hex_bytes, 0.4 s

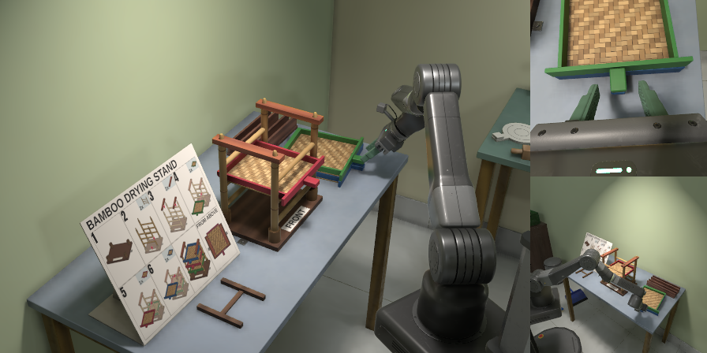R 315 1186 1825, -60 76 25, 38 0 92, 55. Base. Camera 1253, 0 57 82, 100 1 0

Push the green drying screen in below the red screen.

7E37F596480C7FC804DD5800800800
